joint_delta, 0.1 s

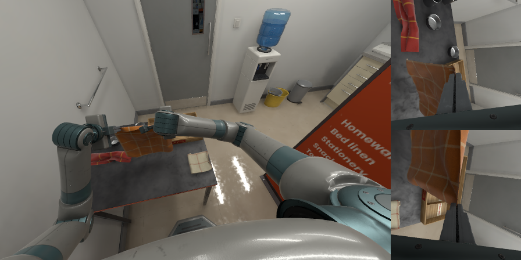R joints 54 10 -68 121 14 -113 -16, 603 22 1146, 70 1 -71, 71 -1 70, 2. L joints 21 22 -8 135 18 -106 112, 607 273 1148, 71 -3 -71, 71 -1 71, 2. Torso joints 913. Base. Head -12 50. Camera 131 -14 1633, 62 -13 -77, -21 -98 0

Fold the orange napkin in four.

R506492495492497488499498 L501498497498490498504498 B500500500
